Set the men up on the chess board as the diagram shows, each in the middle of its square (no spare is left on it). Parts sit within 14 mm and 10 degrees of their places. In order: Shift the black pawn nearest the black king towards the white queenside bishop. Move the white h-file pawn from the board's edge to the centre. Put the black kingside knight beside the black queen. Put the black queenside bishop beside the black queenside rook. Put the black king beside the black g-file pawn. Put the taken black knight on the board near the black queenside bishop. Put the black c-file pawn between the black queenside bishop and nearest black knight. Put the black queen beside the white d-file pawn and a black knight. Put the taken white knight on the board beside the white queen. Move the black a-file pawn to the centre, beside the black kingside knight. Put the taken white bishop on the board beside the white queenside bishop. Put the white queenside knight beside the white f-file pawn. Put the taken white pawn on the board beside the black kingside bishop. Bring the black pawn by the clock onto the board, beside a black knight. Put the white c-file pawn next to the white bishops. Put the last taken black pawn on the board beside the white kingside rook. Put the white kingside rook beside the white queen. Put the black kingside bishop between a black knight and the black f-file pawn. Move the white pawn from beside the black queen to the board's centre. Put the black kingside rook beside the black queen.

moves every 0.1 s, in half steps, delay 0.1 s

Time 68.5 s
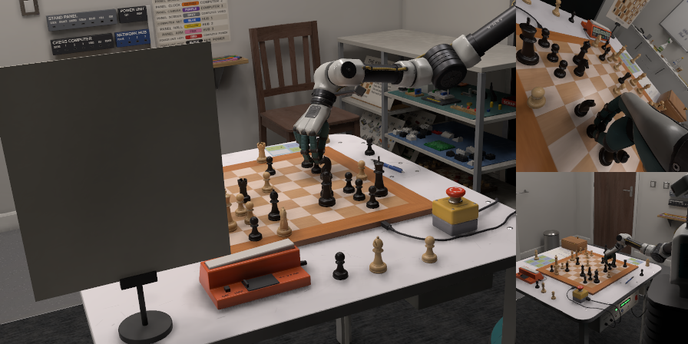C520 R526634647500600500438500422009t515533624i524554625m506558625r490543556l478542551e618587680

R502506499t500497500i500504500m500504500
Rt500496500i500506500m500505500
Rt500490500i501515500m500512500r500500503l500499502
Ri500513500m500509500r500499504l501498505
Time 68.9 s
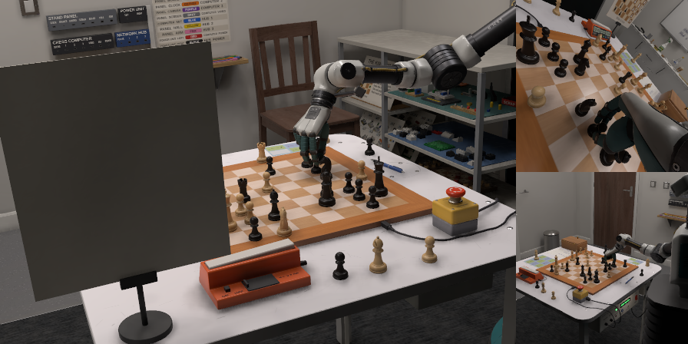C520 R526635647500600500438500422017t515529624i524559625m506562625r490543556l478542551e618587680

R502496499t500497500i500508500m500505500r500498507l500499504
R502482499t500497500i499505500m500504500r500499504
R502464495r500501503l500500502
R503446483r500500502
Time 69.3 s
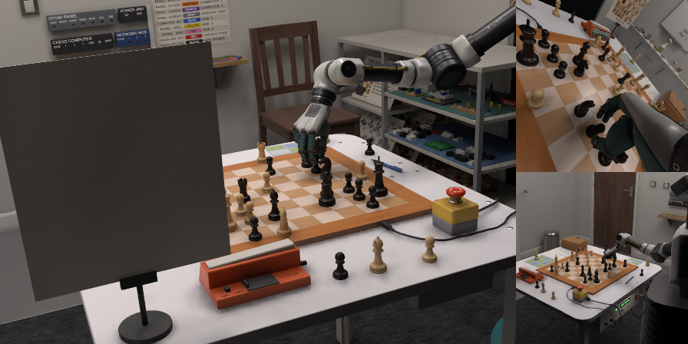C520 R526631647500600500438500422035t515522624i523572625m506572625r490541562l478540556e618586681

R502436466
R503436439r500500502l500500502
R505448414r500500502
R505464399
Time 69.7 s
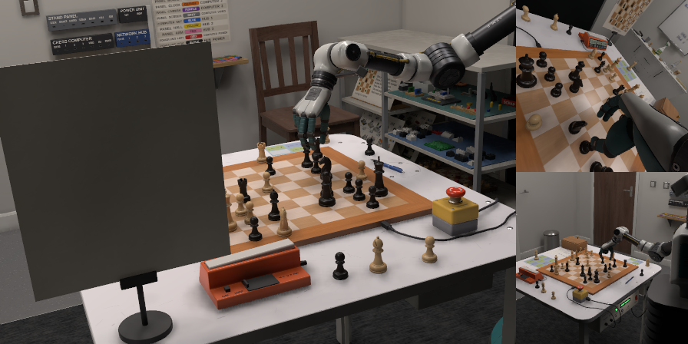C520 R526619637500600500438500422037t515521624i523573625m506573625r490541565l478540558e616585677

R505482395r500499501l501500501
R504494393
R504498393
R505502395l500499501
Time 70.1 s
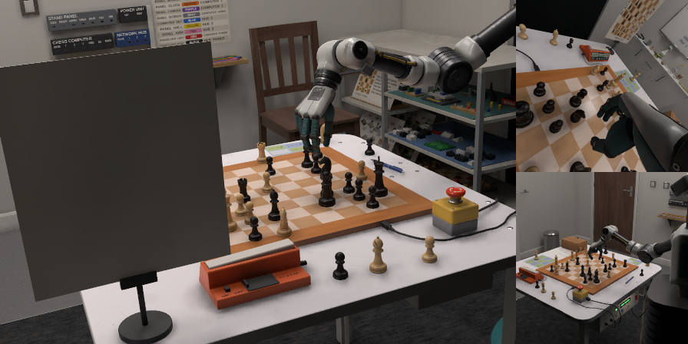C520 R526615614500600500438500422037t515521624i523573625m506573625r490540566l479540559e615585658

R507504398
R506506421
R505506447
R502508471
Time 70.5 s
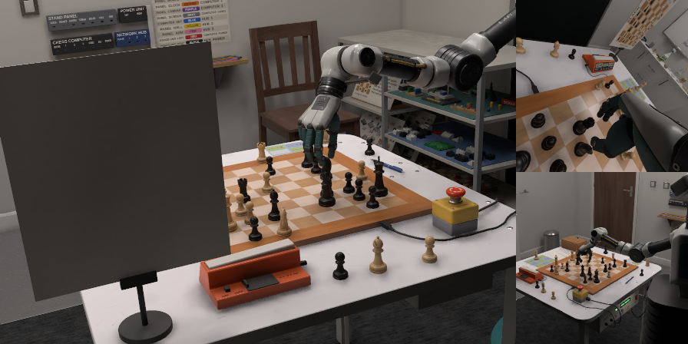C520 R527616594500600500438500422037t515521624i523573625m506573625r490540566l478539560e615579639

R501510484
R503506492
hold
hold
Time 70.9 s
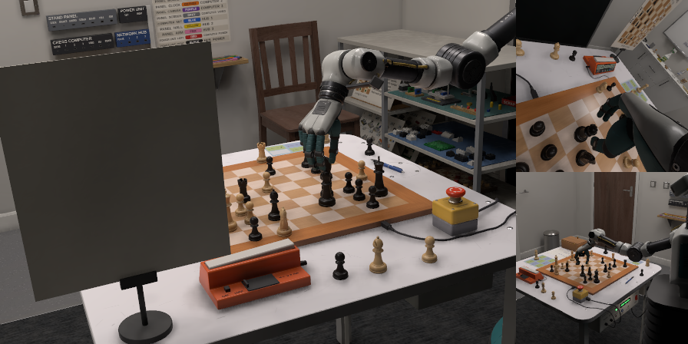C520 R527618592500600500438500422037t515521624i523573625m506573625r490540566l478539560e615578637

R502514499
R502530499
R504540500
R503540501
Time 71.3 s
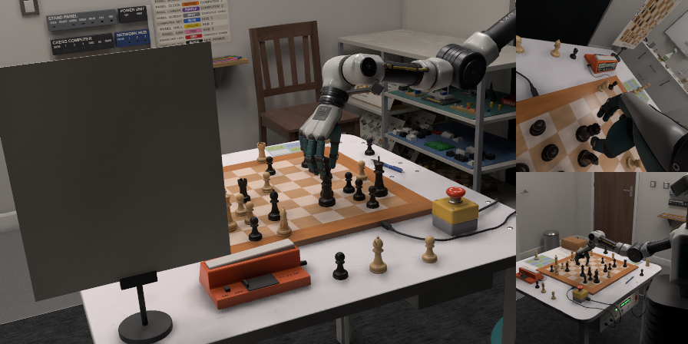C520 R527623592500600500438500422037t515521624i523573625m506573625r490540566l478539560e616579637

R503532501
R502520499
hold
hold
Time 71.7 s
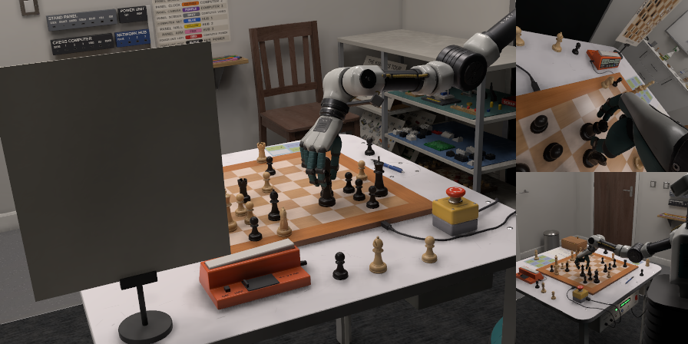C520 R527628592500600500438500422037t515521624i523573625m506573625r490540566l478539560e616580637

R503500501
hold
Rt500506500i500495500m500495500
Rt500512500i500489500m500489500
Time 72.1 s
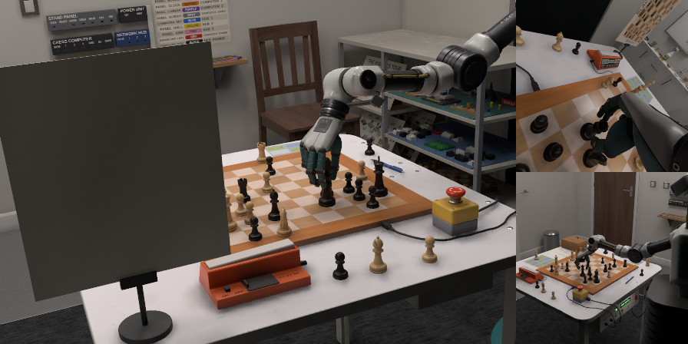C520 R527628592500600500438500422036t515522624i523572625m506572625r490540566l478539560e616580637

Rt500512500i500489500m500489500
Rt500511500i500489500m500489500
Rt501503499i500499500m500499500l501500499
Rt501505498i500499499m500498499r500500497l501500497
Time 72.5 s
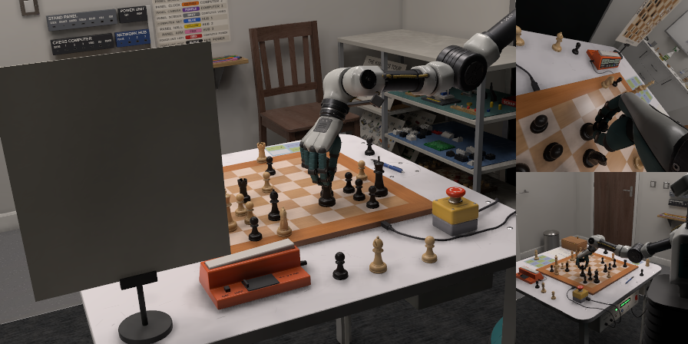C520 R527628592500600500438500422014t515532625i523560625m506561626r490540566l478539560e616580637

Rt501505498
R502498499t500507498i500496499m500495498r500500497
R502494499m500494498r500500497l501500497
R502484499t500507499
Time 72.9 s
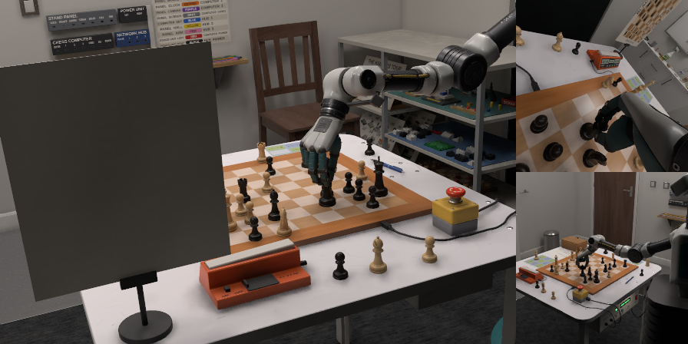C520 R527627592500600500438500422012t515534624i524560625m506562625r490540563l479539557e616580637

R502476499r500500497
R503476501r500501497l500501498
R503480501l500501498
hold
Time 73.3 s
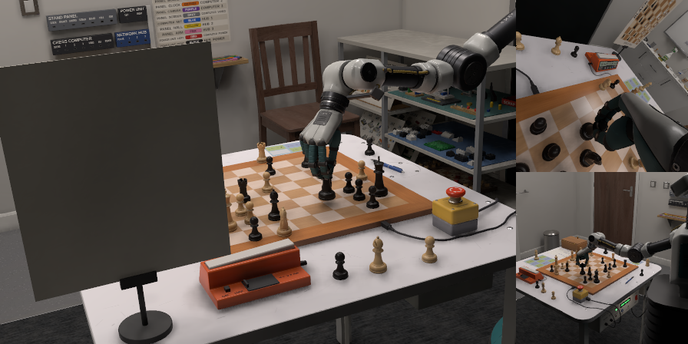C520 R527623592500600500438500422012t515534624i524560625m506562626r490540560l479540554e616580637

Rt500507498r500501498l500501498
hold
hold
Rr500501498l500501499
R504498498
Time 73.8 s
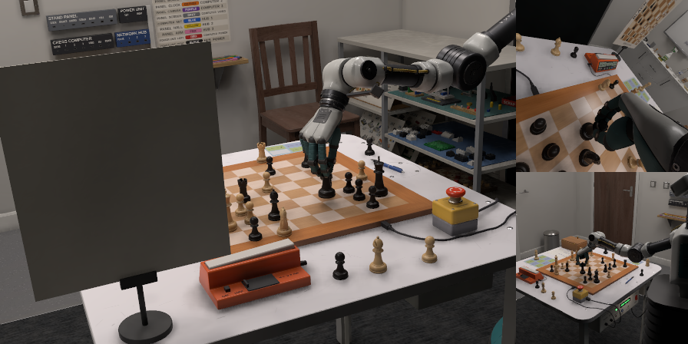C520 R527622592500600500438500422012t515534624i524560625m506562626r490541557l479541552e616579637

hold
hold
R502500499
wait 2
R502480499
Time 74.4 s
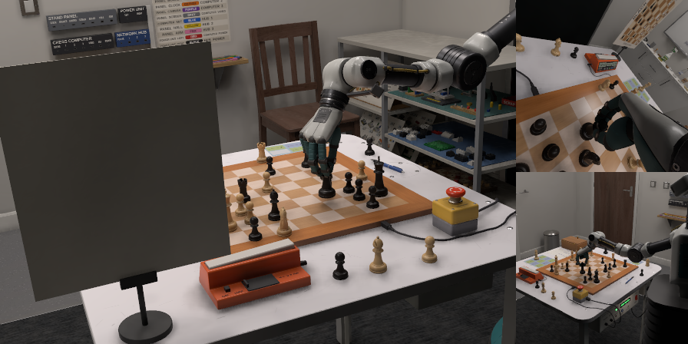C520 R527622592500600500438500422012t515534624i524560625m506562626r490542556l478542551e616579637

R503458501
R503434507
R508426518m500493497r499501500
R519438546
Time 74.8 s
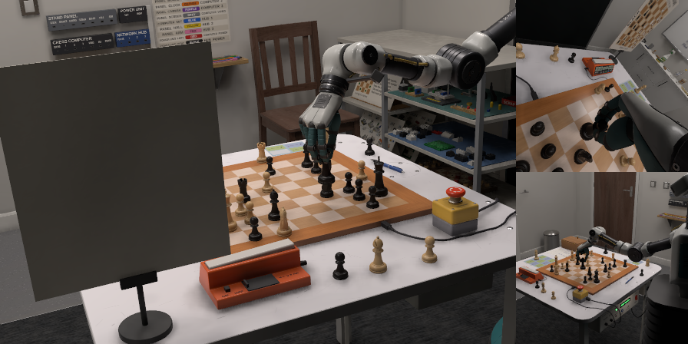C520 R527612593500600500437500422012t515534624i524560625m506562626r490542556l478542551e615579638

R530456576
R533478593
R536490598
R537500600
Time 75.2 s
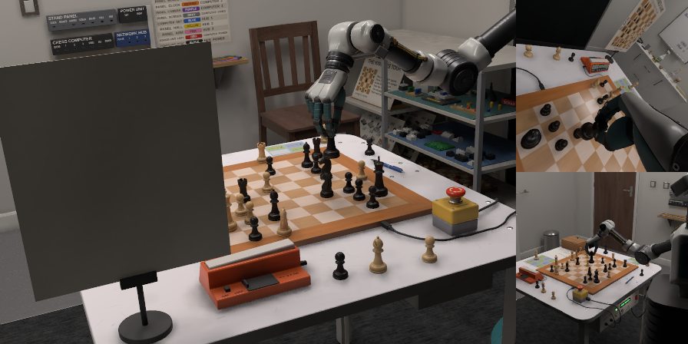C520 R533603609499600500437499422012t515534624i524560625m507562626r490543556l478542551e616585651

R537506600
R536514598
R535526592
R530548576
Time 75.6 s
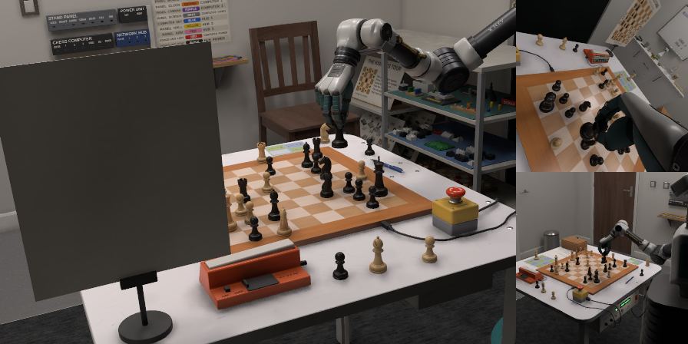C520 R541606633499600500438500422012t515534624i524560625m507562626r490543556l478542551e621588686

R521570556
R511580530
R504574509
R503558501
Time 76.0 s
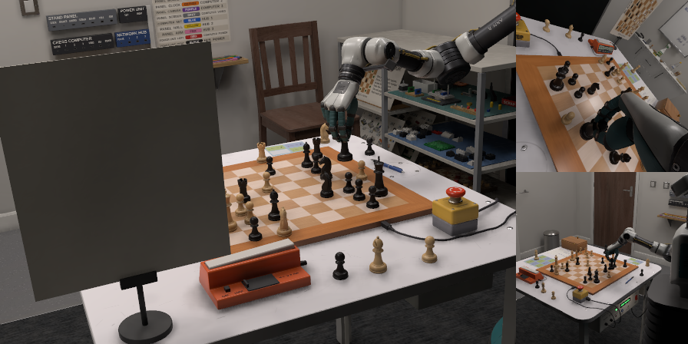C520 R544620640500600500438500422012t515534624i524560625m507562626r490543556l478542551e626588697

R502538499
R502524499
R502514499
R502508499
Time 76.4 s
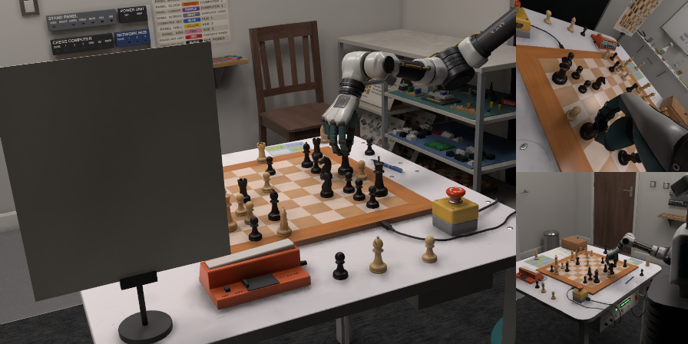C520 R544627640500600500438500422012t515534624i524560625m507562626r490543556l478542551e629592695

hold
hold
R502502499t500505499i499499500m499495498
Rt500502499i500499500m500498499
Rt500499500i500501500m500501500
